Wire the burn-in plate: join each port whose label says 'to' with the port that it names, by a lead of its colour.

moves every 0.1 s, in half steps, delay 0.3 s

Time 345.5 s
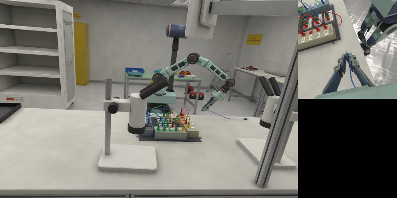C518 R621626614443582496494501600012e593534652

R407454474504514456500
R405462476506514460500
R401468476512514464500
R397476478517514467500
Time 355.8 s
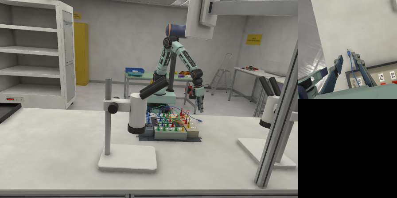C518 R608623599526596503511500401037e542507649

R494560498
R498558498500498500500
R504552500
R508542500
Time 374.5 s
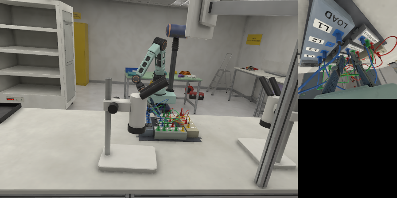C518 R523627573559571462555499583025e520511640

R524516493498500502500
R526522489
R520522489
R515518489
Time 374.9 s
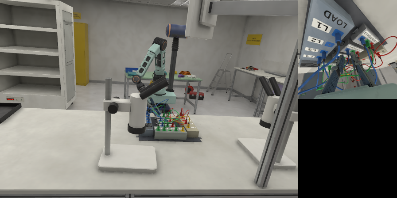C518 R524628573559571461555499583025e521511640

R512514491
R508510494
R506506496
hold
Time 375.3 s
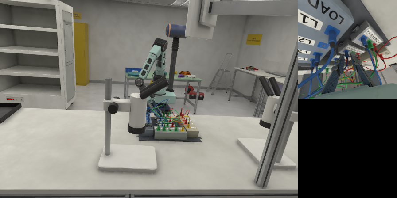C518 R529632571559571461555501583025e522513637

hold
R500500500500500500475
hold
hold
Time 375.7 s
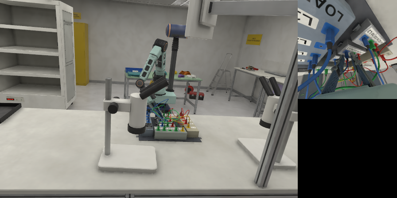C518 R530634570559571461555501583025e522514636

hold
hold
R500500502
hold
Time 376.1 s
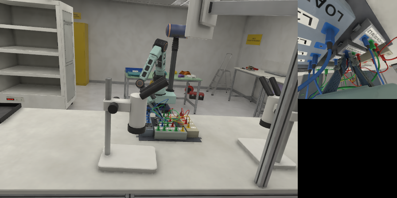C518 R530634570558571461555501583012e522514636

hold
hold
R500502502
R500506504502500498500
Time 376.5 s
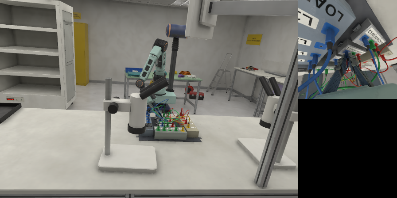C518 R530634570558571461555501583011e522514636

R502508504
R502510504
R502512504502498500500
R502516504
R502518504
R502518504
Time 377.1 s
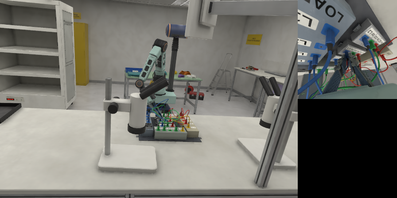C518 R530634570559570460555501583011e521514635

R502520504
R502524504
R500502500502500500500
hold
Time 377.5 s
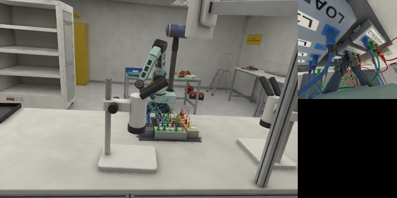C518 R530634570560569460555501584011e521514634

hold
hold
hold
hold
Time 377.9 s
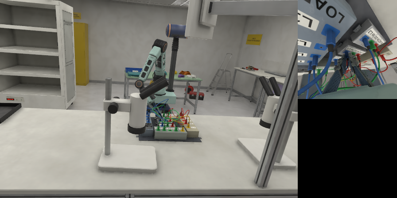C518 R530634570560570460555500584011e521514635

R502502502502500502514
R502502504
R502500502502500500500
hold
hold
